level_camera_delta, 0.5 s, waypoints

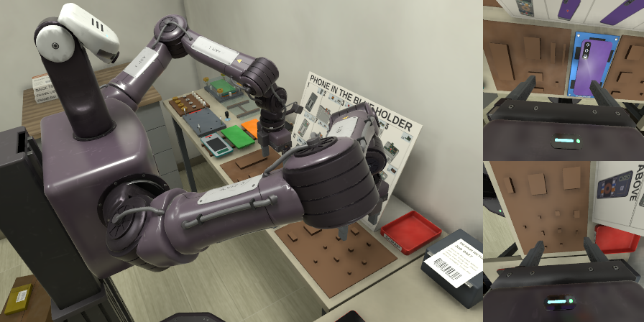R 203 634 573, 0 100 0, 89 0 46, 79. L 32 615 832, 1 100 0, 46 0 -89, 110. Base. Camera 723, -7 58 81, 99 11 0

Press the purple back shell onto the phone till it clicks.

R500500501500500500500 L467490562500500501500 B500500500
